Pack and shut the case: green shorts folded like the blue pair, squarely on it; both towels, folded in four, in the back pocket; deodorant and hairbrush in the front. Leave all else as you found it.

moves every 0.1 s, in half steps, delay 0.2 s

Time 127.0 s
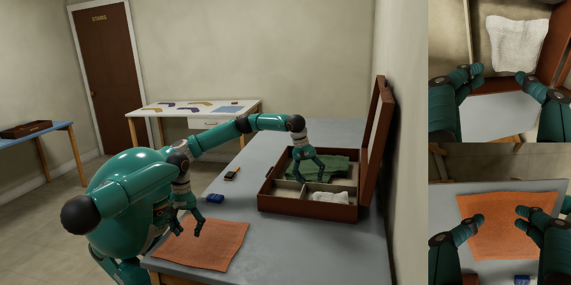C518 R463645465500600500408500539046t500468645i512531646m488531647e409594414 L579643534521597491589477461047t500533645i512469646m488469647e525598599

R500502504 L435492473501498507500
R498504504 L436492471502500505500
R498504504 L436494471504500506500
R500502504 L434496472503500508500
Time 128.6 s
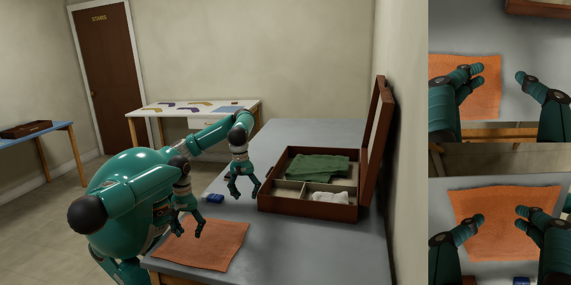C518 R463650469500600500408500539046t500468645i512531646m488531647e412595415 L514644516505600498592495461047t500533645i512469646m488469647e522590590

R500512506 L430518497
R500514506 L446526510
R500514506 L454530516
R498514506 L457530514
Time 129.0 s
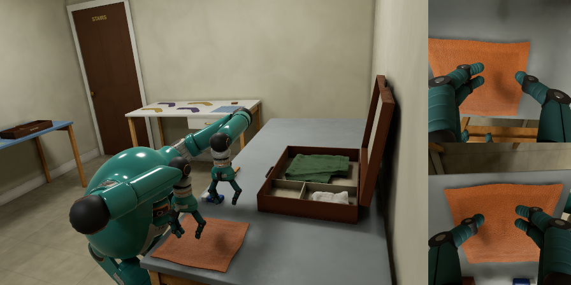C518 R463652471500600500408500539046t500468645i512531646m488531647e414595415 L493648513500600500592500461047t500533645i512469646m488469647e520588582

R498516506 L455530514
R498514504 L459528515
R501508503 L475516509
L492506503
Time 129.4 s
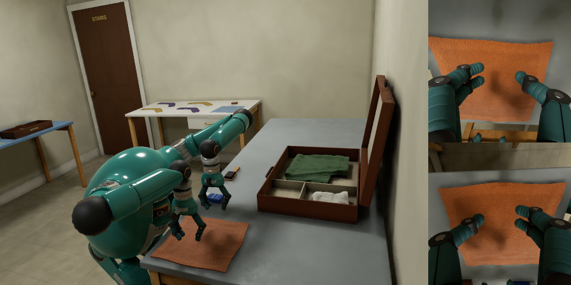C518 R462655472500600500408500539046t500468645i512531646m488531647e415596415 L483654516500600500592500461047t500533645i512469646m488469647e520589580

hold
R500500500 L500500500
R500504500 L500502500
R499520502 L498518499
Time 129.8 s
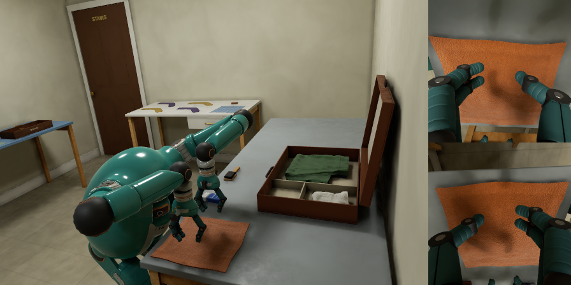C518 R462656472500600500408500539046t500468645i512531646m488531647e415596415 L480657518500600500592500461047t500533645i512469646m488469647e521589579

R498536504e505508498 L498538499
R498544504e509510499 L498546499
R499542502 L498544499
R500536500502500501500 L498534499
